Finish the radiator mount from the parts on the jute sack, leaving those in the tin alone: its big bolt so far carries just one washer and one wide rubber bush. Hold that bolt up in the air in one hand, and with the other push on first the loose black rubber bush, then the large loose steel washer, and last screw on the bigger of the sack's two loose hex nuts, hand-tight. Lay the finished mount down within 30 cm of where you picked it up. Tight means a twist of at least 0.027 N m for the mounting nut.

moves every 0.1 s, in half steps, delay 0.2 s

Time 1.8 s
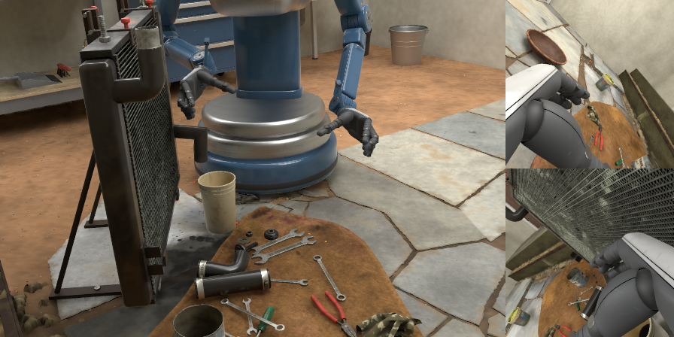C524 R456622680559526423419511442136t521485675i530648677m506649678r482650673l460647646e391590838 L566658664443516419418496557136t521515675i530352677m506351678r482350673l460353646e601586813

hold
R500504500 L500504500
R500516500e500518500 L500516500e500518500
R500528500e500530500 L500528500e499530501
R500526500e499532501 L499528501e500530503
R500512500e500516500 L500512500e501516501
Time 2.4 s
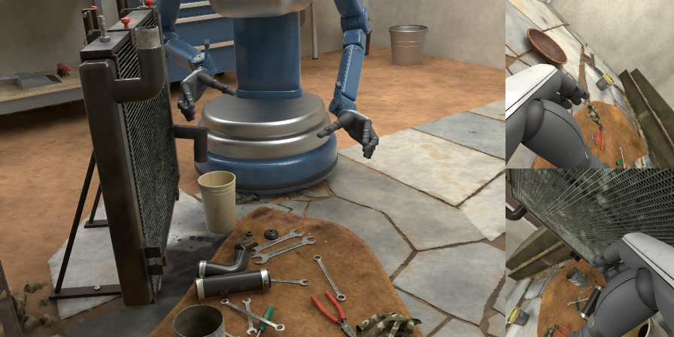C524 R456625680559526423419511442136t521485675i530648677m506649678r482650673l460647646e391591838 L566661664443516419418496557136t521515675i530352677m506351678r482350673l460353646e601587813

hold
L500498500
hold
hold
hold
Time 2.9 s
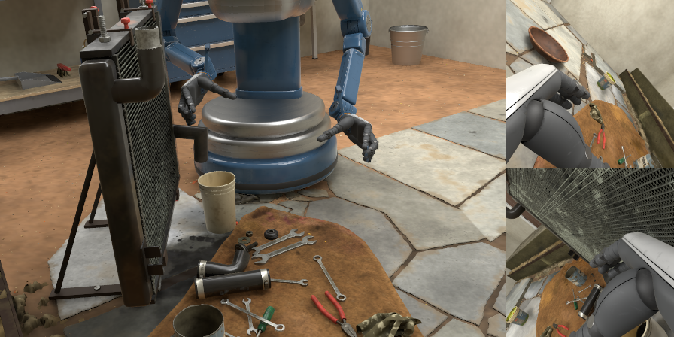C524 R456628680559526423419511442136t521485675i530648677m506649678r482650673l460647646e391595838 L566664664443516419418496557136t521515675i530352677m506351678r482350673l460353646e601592813

Lr500501500
Li501500500m501500500r500522502l501507503
Li503500500m502500500r500561488l503538509
Li503500500m503500500r503587448l509581487
Lr503565426l509582448
Lr503527443l505547435
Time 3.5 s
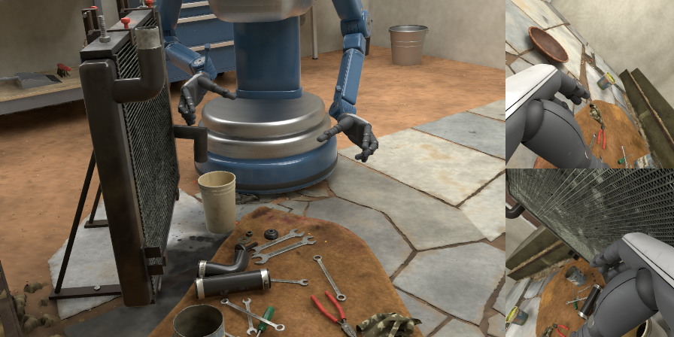C524 R456628680559526423419511442136t521485675i530648677m506649678r482650673l460647646e391595838 L566664664443516419418495557136t521516675i532352677m507351678r482398668l462380654e601592813

hold
Li501500500l501498483
Lr500500497l501500497
Lr500500497l501500497
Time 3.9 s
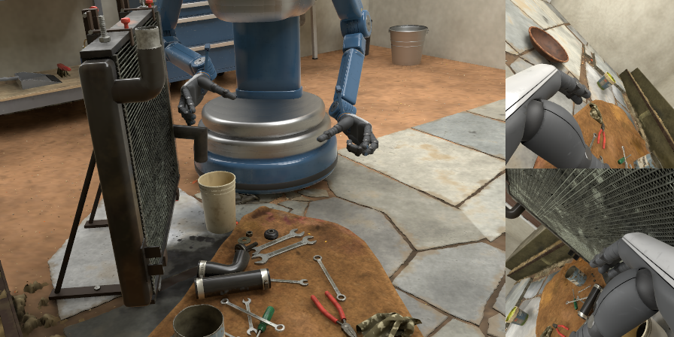C524 R456628680559526423419511442136t521485675i530648677m506649678r482650673l460647646e391595838 L566664664443516419418495557136t521516675i533352677m509351678r486444600l469446589e601592813

Ri501500500m501500500r500478502l501493503 Lr500500497l500499498
Ri503500500m502500500r500439488l503462509 Lr500500497
Ri503500500m503500500r503413448l509419487 Lr500499498l500499499
Rr504435425l509418448 Lr500499498
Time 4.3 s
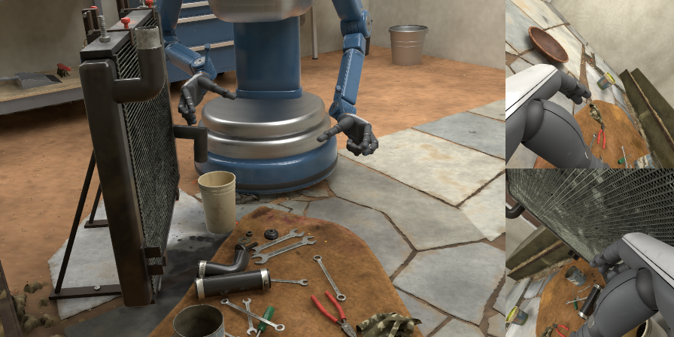C524 R456628680559526423419511442136t521485675i530648677m506649678r482635674l461641649e391595838 L566664664443516419418495557136t521516675i534352677m509351678r486444596l470445585e601592813

Rr503473443l505453435
Rl501491458
Ri501500500l501503483
Rt500501500i501496501m500499500r500501494l501502493 Lt500499500i500504501m500501500
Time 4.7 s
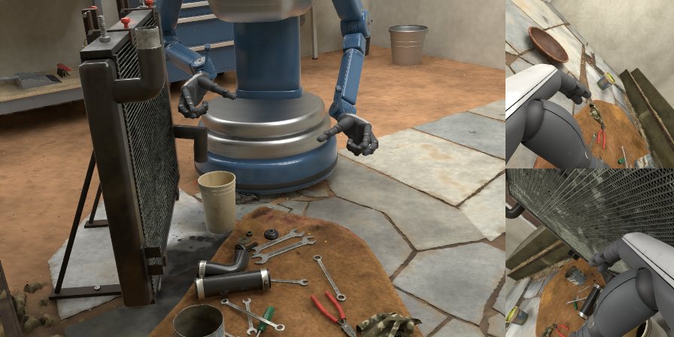C524 R456628680559526423419511442136t521484675i533648677m509649678r486556600l469554591e391595838 L566664664443516419418496557136t521516675i534352677m509351678r486443594l470445585e601592813

R505494483492496500500t500504501i500493501m500496500 L488504492494510489500t500496501i500507501m500504500
R511486461479492503500t500507501i500490501m500492500 L475512483488522478500t500493501i500510501m500508500
R516480444470488503500t500509501i500490500m500490500e519530461 L467516473481530470500t500491501i500510500m500510500
R517476437468484503500t500510501i500490500m500489500e478528426 L462518471478534467500t500490501i500510500m500511500
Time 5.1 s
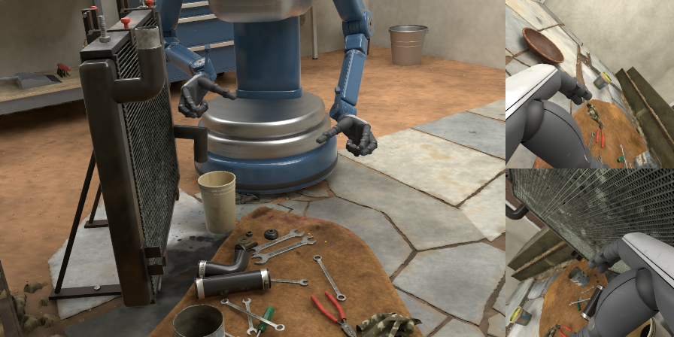C524 R457627677560522423420508440136t521487676i534642678m509647678r486557595l470556585e391596837 L564665663440516421420502561136t522513676i534358678m509354678r486443594l470445585e603592812

R512474430465484503500t500511500i500490500m500489500e445524399 L459518468477536466500t500489500i500510500m500511500
R505474426462484503500t500511500i500490500m500489500e449522392 L457518467478536464500t500489500i500510500m500511500
R500474425465484503500t500511500i500490500m500490500e462520396 L457518467478538461500t500489500i500510500m500510500
R498478434470486503500t500510500i500490500m500490500e465514404 L454518467475540459500t500490500i500510500m500510500
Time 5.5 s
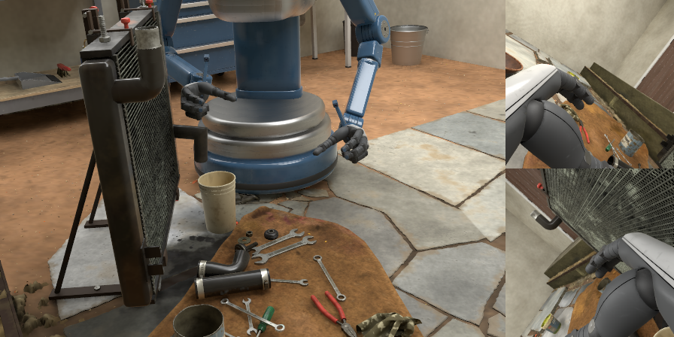C524 R461621663568505427427489432108t522501677i533628678m509632678r486557594l470556584e389602823 L555669657428521434441530575108t522499677i534372678m509368678r486443594l470445585e614595794

R494484446479488503500t500510500i500490500m500490500e463506416 L451516464472540459500t500490500i500504500m500511500
R494490471489492501500t500510500i500496500m500489500e475500450 L450516466471538458500t500497500i500504500m500505500
Rt500503500i500496500m500495500e491498483 L449516467467538456500t500497500m500504500
R490496493499500501500t500503500m500496500 L450518469465536458500t500497500
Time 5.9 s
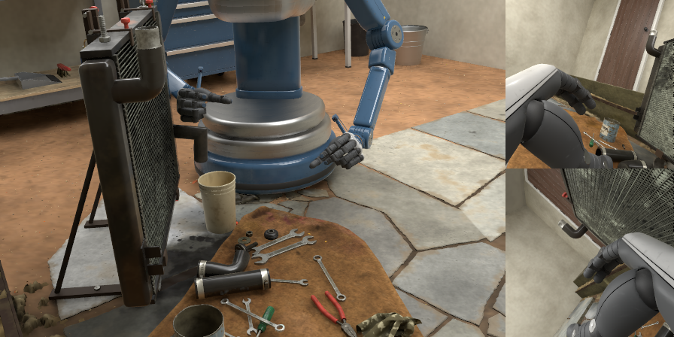C524 R462617651575493434435474429082t522513677i533616678m509619678r486557594l470556584e381606802 L544674651420533450476558578084t522487677i534381678m509381678r486443594l470445585e622598773

R491496492t500498500i500500499m501500500 L450518466464534457500
Rt500510499i500495499m500494499r500500498l500500499 L450516469462534458500t500496500i500503500m500503500r500500499l501500499
Rt500501500i500499500m500499500r500500499l501500500 L449516470461534460500t500488499i499507499m500507499r500500496l501499497
Rt500503500i500498501m500498500 L450516471461532460500t500498500i500501500m500501500r500500499l501500500
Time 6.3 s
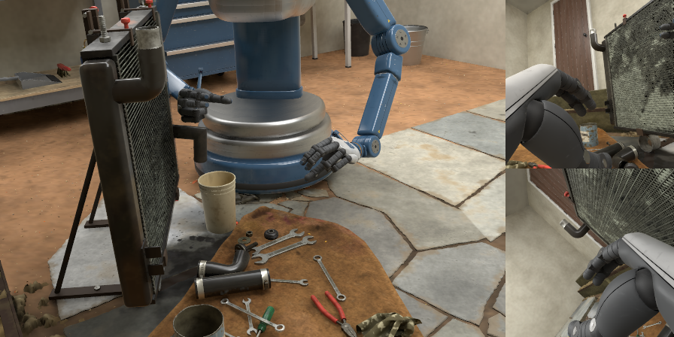C524 R462617651575493434435474429076t522516677i533614678m509614678r486557594l470556584e381606801 L533679644421546459515579560079t522484677i534384678m509383678r486443594l470445585e623600754

R490494493t500498500i500502500m500502500r500500501l500500501 L448516472458532460500t500503500i500497500m500498500r500500501l500500501
Ri500501500m500501500 L449516473458532460500
L451516474458532460500m500498500
L451516474457532461500
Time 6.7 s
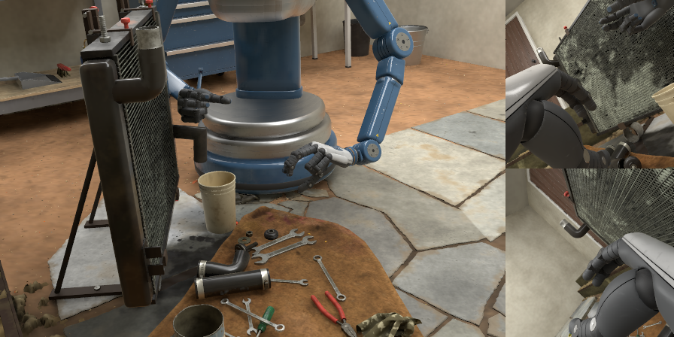C524 R462617651575493434435474429071t522520677i533612678m509613678r486557594l470556584e381606801 L523684638427556461550583527075t522481677i533385678m509385678r486443593l470444584e621600738

L451516474458532462500
L451516474458530462500
L452516476456530463500
L451518477454530464500
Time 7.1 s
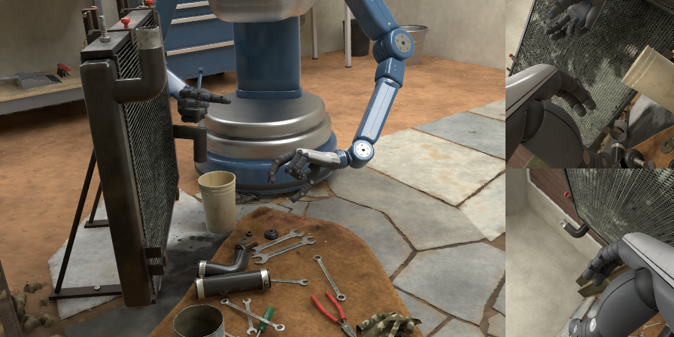C524 R462617651575493434435474429072t522520676i534613678m509613678r486557594l469556585e381606801 L513689633435563457573567488078t521483677i533384678m509384678r486443594l470444584e618599723

L451518477454530464500
L451516477456530465500
L452518476457530464500
L451526474457530464500
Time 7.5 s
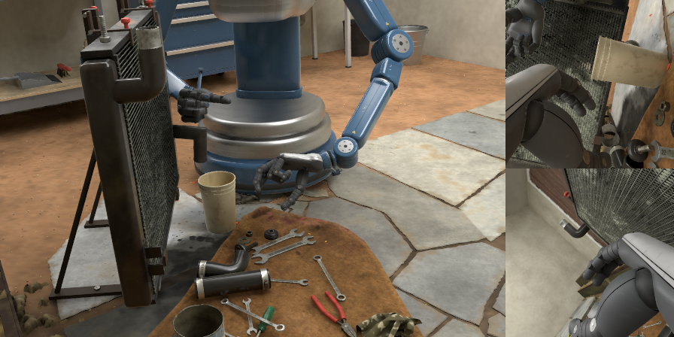C524 R462617651575493434435474429072t522520676i534613678m509613678r486557594l469556585e381606801 L503693627441562448580536452078t521483677i533384678m509384678r486443594l470444584e614598712

L450536471459528465500
L453550468467522473500
L459562468479514481500
L467564473491508489500
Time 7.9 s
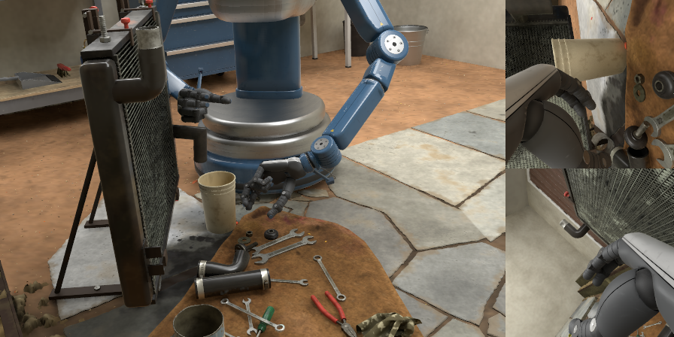C524 R462617651575493434435474429072t522520676i534613678m509613678r486557594l469556585e381606801 L491702619445558440571494430078t521483677i533384678m509384678r486443594l470444584e603597697

L476552479
L488528489500500497500
L494508497
hold
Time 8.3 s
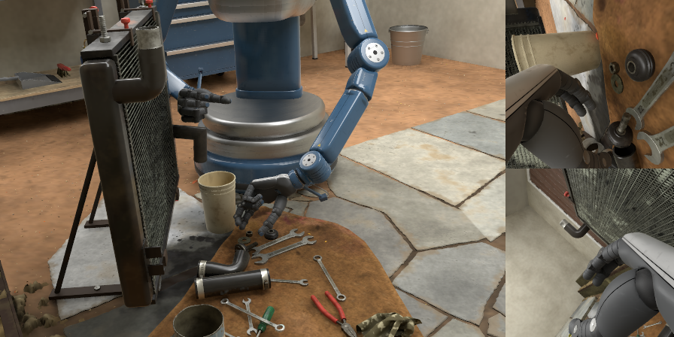C524 R462617651575493434435474429072t522520676i534613678m509613678r486557594l469556585e381606801 L486713615445557439567488427078t522483677i533384678m509384678r486443594l470444584e588601694

hold
L501498501
hold
hold
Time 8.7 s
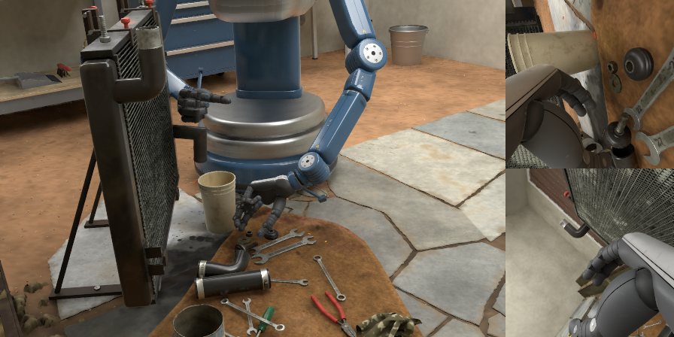C524 R462617651575493434435474429072t522520676i534613678m509613678r486557594l469556585e381606801 L486713615445558439568488427078t522483677i533384678m509384678r486443594l470444584e589601694

L501496499
hold
L500498500
hold
hold
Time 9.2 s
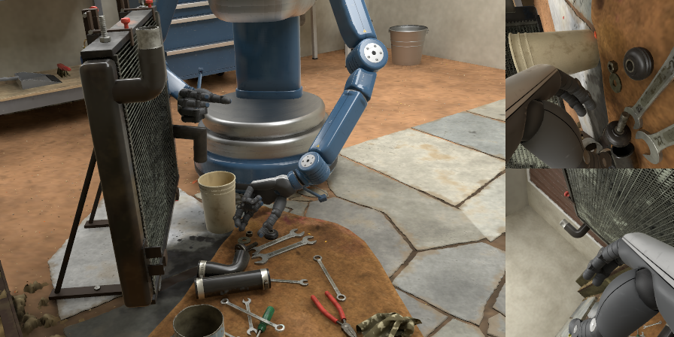C524 R462617651575493434435474429072t522520676i534613678m509613678r486557594l469556585e381606801 L486713615445558439568488427078t522483677i533384678m509384678r486443594l470444584e589601694

Re507502504
Re528510517
Re544514526
Re551516530
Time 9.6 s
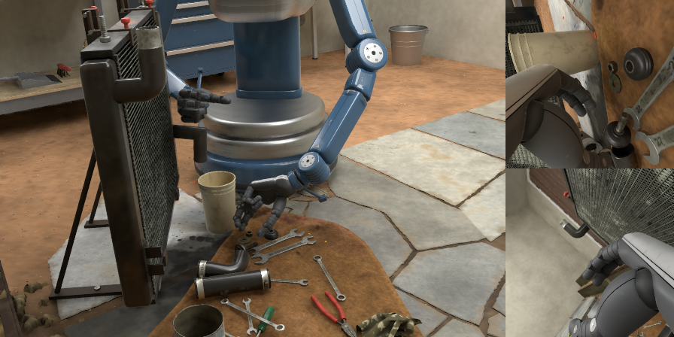C524 R461617650575493434435474429072t522520676i534613678m509613678r486557594l469556585e383607803 L486713615445558439568488427078t522483677i533384678m509384678r486443594l470444584e589601694

Re552514528
Re552514526 L501498501
Re551514521
Re548512519
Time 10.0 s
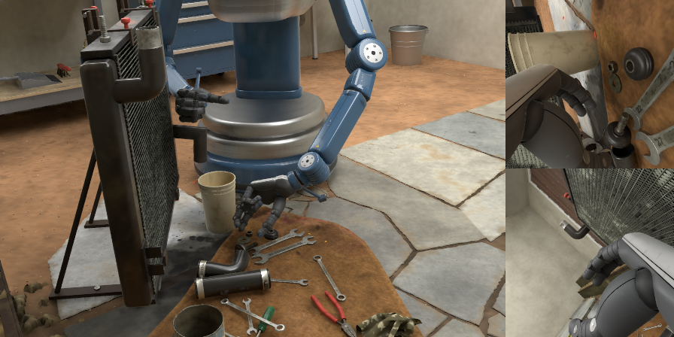C524 R461616650575493434435473429072t522520676i534613678m509613678r486557594l469556585e391609807 L486713615445558439568488427078t522483677i533384678m509384678r486443594l470444584e589601694

Re545510516
Re543508515
Re540508512
hold
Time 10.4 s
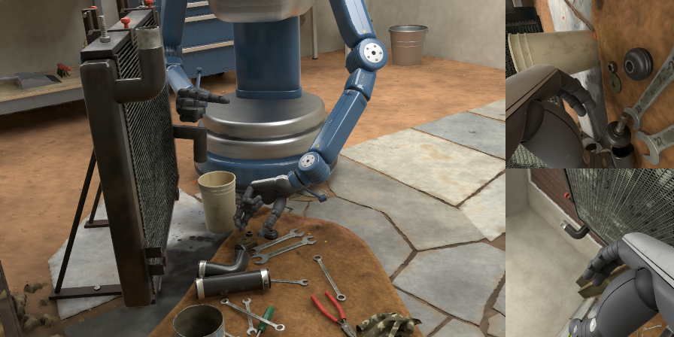C524 R461616650575493434435473429072t522520676i534613678m509613678r486557594l469556585e403611813 L486713615445558439568488427078t522483677i533384678m509384678r486443594l470444584e589601694

hold
hold
L492520490t500496500i500503500m500503500
L483542480t500494500i500505500m500505500
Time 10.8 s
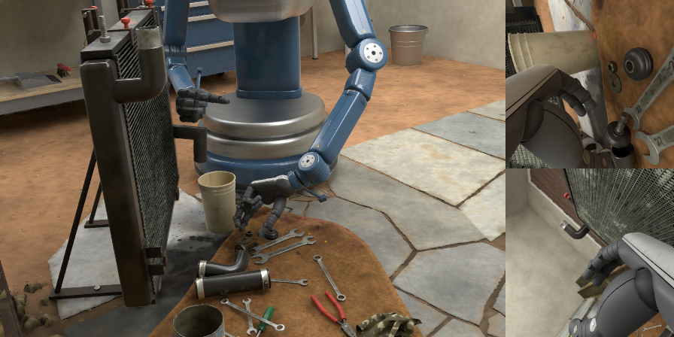C524 R461616650575493434435473429072t522520676i534613678m509613678r486557594l469556585e406612814 L486713615445558439568488427078t522483677i533384678m509384678r486443594l470444584e589601694

L473550473501498499500i500505500
L473544470t500496500i500505500m500505500
L474534472t500501500i500501500m501500500
L479526476t500490499i500505499m500505499r500499498l500500499
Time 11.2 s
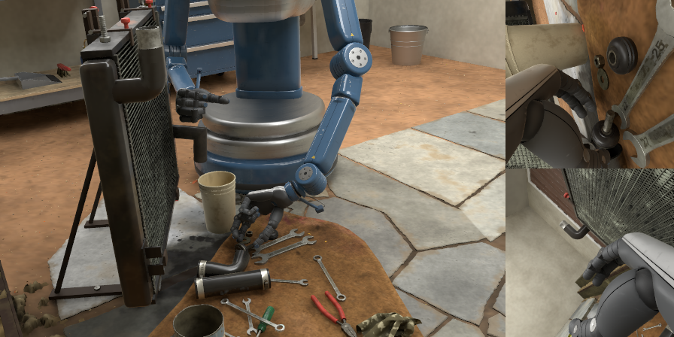C524 R461616650575493434435473429072t522520676i534613678m509613678r486557594l469556585e406612814 L481723609445558439568488428067t522477677i533389678m509389678r486443594l470444584e569603690

L485514487t500499500i500502500m500502500r500499500l501500500
Lt500492499i500505499m500504499r500500499
Lt500492499i500504500m500503500r500500498l501500498
Lt501496500i500502500m500501500r500500496l500500497
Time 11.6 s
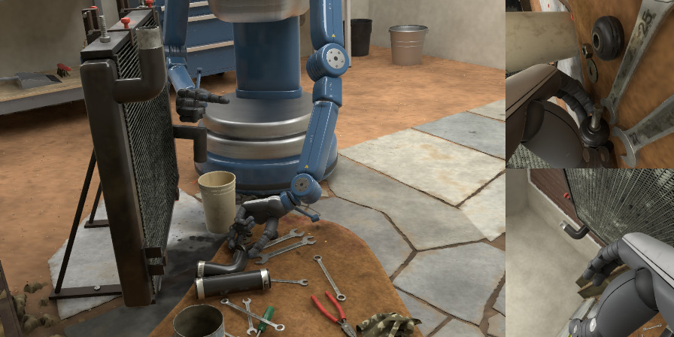C524 R461616650575493434435473429072t522520676i534613678m509613678r486557594l469556585e406612814 L479727606446558439568488428061t521475676i533393678m509393677r486442593l470444584e555601686

R500498500 L496496502t501502501i500497501m500498501r500500501l500500501
L496496502m500498501
Li500502500m500502500
Lt501500500i500505500m500505500
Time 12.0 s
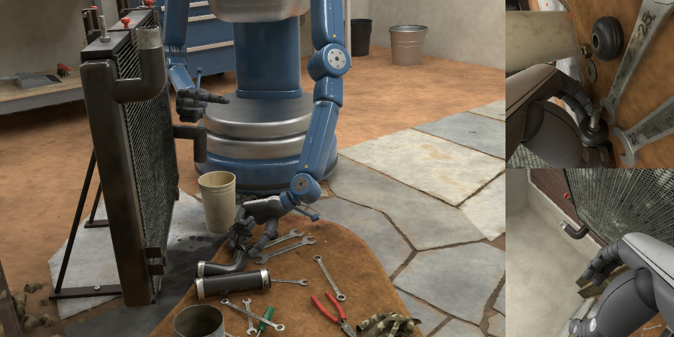C524 R461616650575493434435473429072t522520676i534613678m509613678r486557594l469556585e406612814 L479727606447558438569487429060t521474676i533394678m509393678r486443592l470444583e556601687

Lt501499500i500505500m500505500
L496496499i500505500m500505500
Lt501497500i500501500m500501500
Lt501493499i500502499m500502499r500500499l500500499
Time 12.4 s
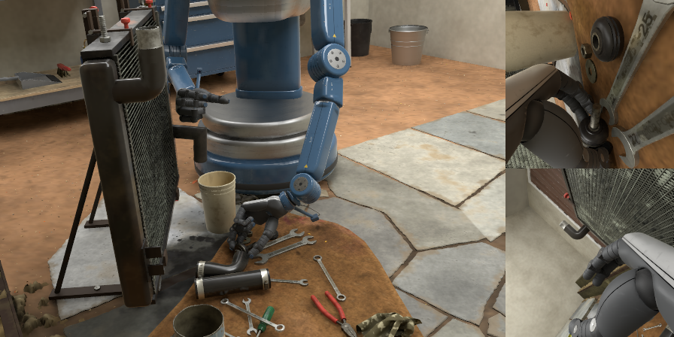C524 R461616650575493434435473429072t522520676i534613678m509613678r486557594l469556585e406612814 L479727606447558438569487429057t520475677i533397678m509397678r486443593l470444584e556602687

R499498501 Lr500500498l500500498
Lr500500497l500500497
Li500501500
hold
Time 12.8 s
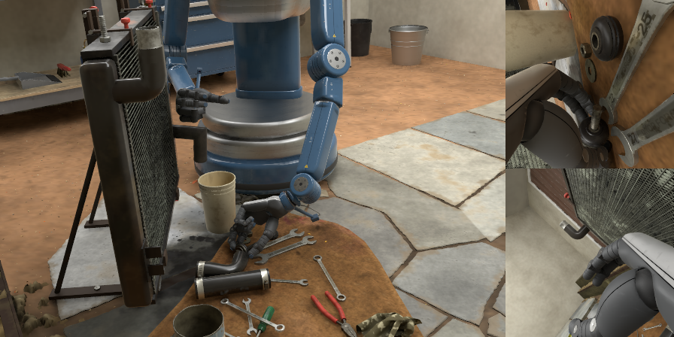C524 R461616650575493434435473429072t522520676i534613678m509613678r486557594l469556585e406612814 L479727606447558438569487429053t520473676i533399677m509399677r486443592l470444583e556602687

Lr500499499
hold
hold
hold
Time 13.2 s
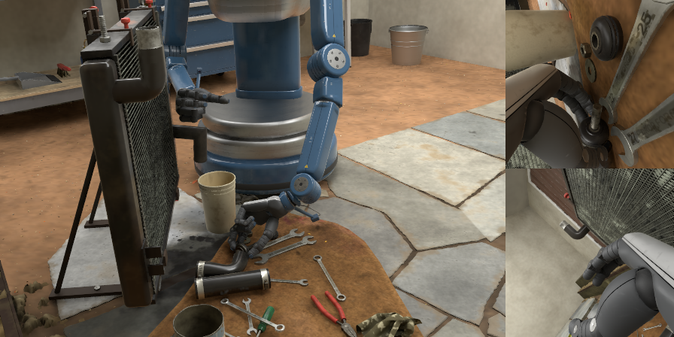C524 R461616650575493434435473429072t522520676i534613678m509613678r486557594l469556585e405612814 L479727606447558438569487429052t520473676i534399678m509399677r486442590l469444581e556601687

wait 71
L500496503501502501500
L504496504501500501500t501497500i500499500m500499500r500500501l501500501
L503496506501498501500t501499501i500497501m500497501r500500503l501500502
L500498506t501501501i500496501m500496501l500500503
L495498506r500500503l500500502
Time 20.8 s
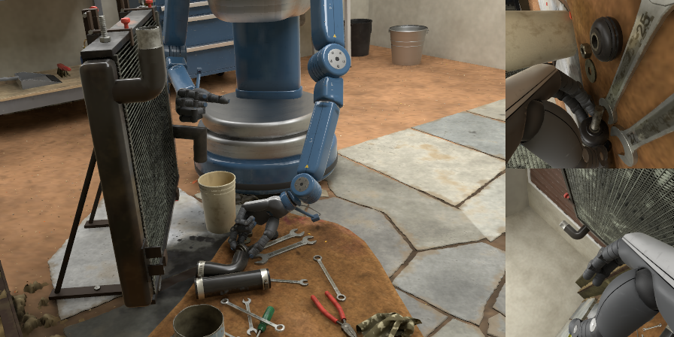C524 R461616650575493434435473429072t522520676i534613678m509613678r486557594l469556585e405612814 L480727606447558438569487429051t520472676i534399678m509399677r486442590l470444582e557602687

L492498503i500498500r500501502
L493498502t501499500
Lt501497500
hold
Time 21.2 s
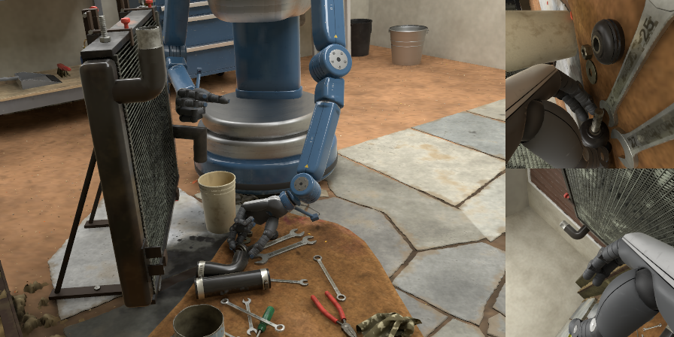C524 R461616650575493434435473429072t522520676i534613678m509613678r486557594l469556585e405612814 L479728607448558438570488430058t521475677i534396678m509395678r486442594l470444584e557602688

Lt500496500
L499496501t500497500i500502500m500502500
Lt500498500i500506500m500505500
Lm500505500
Li500506500m500505500
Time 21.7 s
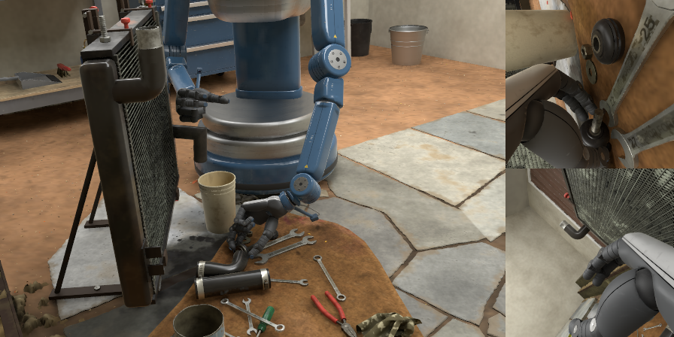C524 R461616650575493434435473429072t522520676i534613678m509613678r486557594l469556585e405612814 L479728607448558438570488430057t522474677i533396678m509396678r486443594l470444584e557602688

Li500506500m500505500
Li500506500m500505500
Li500506500m500505500
Lt500490499i500504499m500503499r500500499
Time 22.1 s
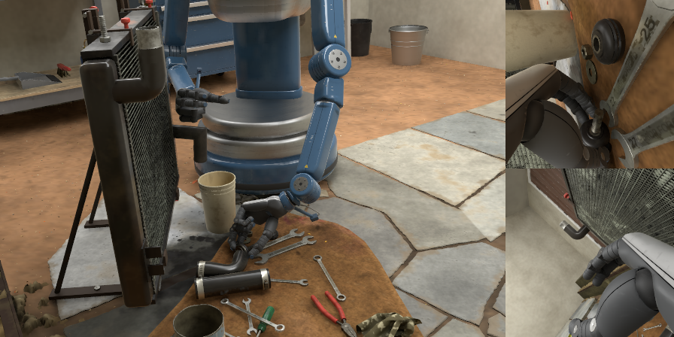C524 R461616650575493434435473429072t522520676i534613678m509613678r486557594l469556585e405612814 L479728607448558438570488430050t522475677i534405678m509403678r486443594l470444584e557602688

Lt501472494i499511496m500509496r500500496l501500497
Lt503457488i497518494m499516493
Lt504453486i497521493m499519492r500500496l501499496
L497496500t504454486i497523493m499520492r500500496l501499496
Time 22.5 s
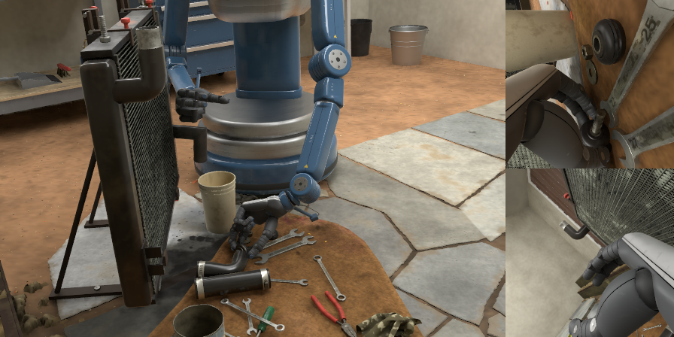C524 R461616650575493434435473429072t522520676i534613678m509613678r486557594l469556585e405612814 L479728607448558438570488430046t522473677i534407678m509405677r486443592l470444583e557602688

Lr499500496
Lr499500496l500499497
Lr500499496l500499497
hold
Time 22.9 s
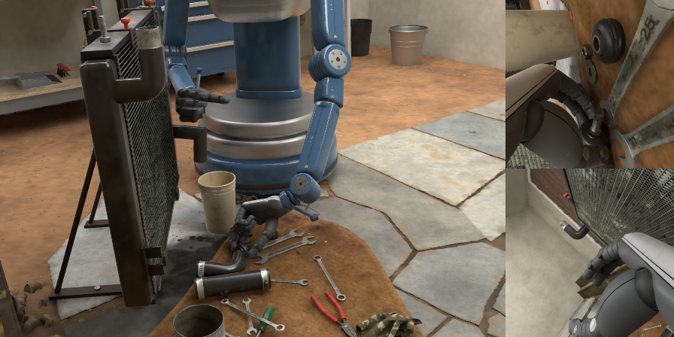C524 R461616650575493434435473429072t522520676i534613678m509613678r486557594l469556585e405612814 L479728607448558438570488430044t522471677i534407678m509405677r486443587l470443578e557602688

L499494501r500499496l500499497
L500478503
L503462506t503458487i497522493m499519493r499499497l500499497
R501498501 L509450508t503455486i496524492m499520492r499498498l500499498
